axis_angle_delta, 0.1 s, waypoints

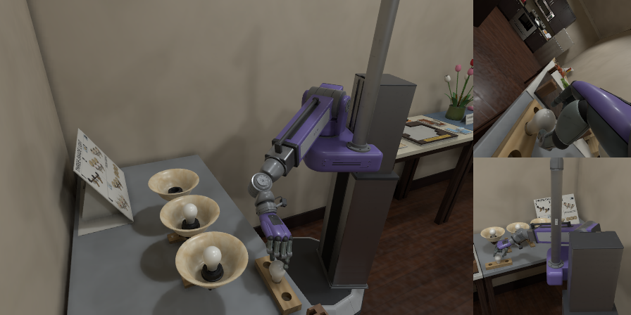R 305 567 91, 7 40 -91, -42 84 34, 29, tips 15 14 122, 15 80 123, 6 36 87, -8 32 78, -18 32 71. Base. Camera 447 1177 726, -2 -90 -44, -100 2 1

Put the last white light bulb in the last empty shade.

position: 0.2 0.6 -1.4; rotation: 0.67 0.06 -0.74 0.7; gripper: 2.0; thumb: 0.0 0.5 0.0; index: 0.0 -0.8 0.0; middle: 0.0 0.0 0.0; ring: -0.1 0.0 -0.1; little: 0.1 0.0 0.0
base: 0.0 0.1 0.0
